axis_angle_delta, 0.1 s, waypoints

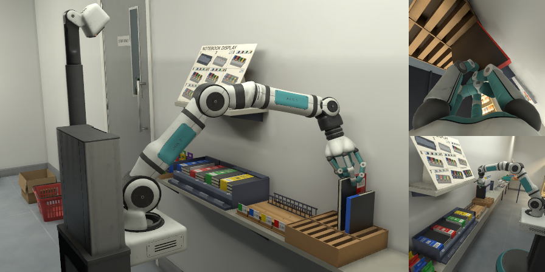R 690 -287 217, 10 -38 -92, -4 -92 38, 20, tips 0 -7 144, -15 4 116, 11 20 146, -14 20 149, 20 8 90. Base. Camera -465 -1173 637, 54 82 -19, 84 -55 -2

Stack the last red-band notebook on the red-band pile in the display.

position: -0.3 0.9 2.8; rotation: 0.67 -0.17 0.73 0.8; gripper: 0.5; thumb: 0.0 1.5 -1.1; index: -0.2 0.2 -0.4; middle: -0.5 -1.6 -0.8; ring: 0.1 -0.3 -0.1; little: 0.0 -0.1 0.4
base: 0.0 0.1 0.0
